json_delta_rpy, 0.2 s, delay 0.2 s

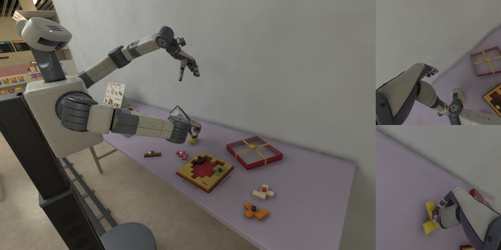R 652 -59 46, 0 0 -100, 98 -19 0, 4, tips 15 32 124, 16 59 126, 7 44 65, -10 41 57, -22 41 52. L 608 -121 444, 0 0 -100, -100 0 0, 96, tips 15 12 123, 21 -106 124, 4 -106 125, -13 -107 122, -28 -104 102. Base. Camera 16 -871 622, 53 73 -43, 77 -63 -11

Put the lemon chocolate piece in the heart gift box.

{"right": {"position": {"x": -10.8, "y": -26.7, "z": 7.8}, "rotation": {"roll": -0.1, "pitch": 0.0, "yaw": 14.9}, "grip": 0.00}}
